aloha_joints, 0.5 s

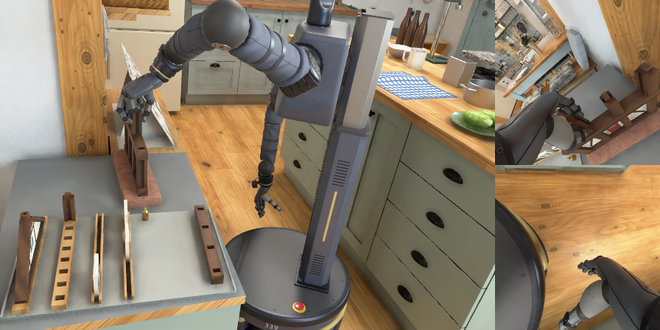R joints 21 26 -126 40 -125 12 -93, 121 -310 288, -65 17 -74, 69 -29 -67, 96, tips 15 -12 123, 21 106 124, 4 106 125, -13 107 122, -28 104 102. L joints -38 125 32 129 64 -69 104, 478 314 924, 1 1 -100, -84 -53 -1, 21, tips 15 -29 124, 24 -65 125, 7 -64 125, -10 -43 56, -22 -42 51. Torso joints 601. Base. Camera -10 1325 1413, 14 -87 -48, -97 -22 12
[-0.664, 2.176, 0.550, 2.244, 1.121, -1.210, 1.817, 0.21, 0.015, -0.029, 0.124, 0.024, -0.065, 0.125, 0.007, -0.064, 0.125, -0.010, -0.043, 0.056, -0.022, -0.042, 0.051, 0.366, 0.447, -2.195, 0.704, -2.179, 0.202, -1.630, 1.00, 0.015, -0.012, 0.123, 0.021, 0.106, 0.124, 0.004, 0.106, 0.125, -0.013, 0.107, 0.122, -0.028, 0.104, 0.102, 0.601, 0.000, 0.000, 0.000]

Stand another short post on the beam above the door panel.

[-0.699, 2.181, 0.542, 2.239, 1.085, -1.194, 1.844, 0.06, 0.017, -0.051, 0.116, 0.022, -0.053, 0.122, 0.006, -0.053, 0.121, -0.010, -0.043, 0.056, -0.021, -0.041, 0.051, 0.367, 0.447, -2.196, 0.704, -2.177, 0.203, -1.631, 1.00, 0.015, -0.012, 0.123, 0.021, 0.106, 0.124, 0.004, 0.106, 0.125, -0.013, 0.107, 0.122, -0.028, 0.104, 0.102, 0.601, 0.000, 0.000, 0.000]
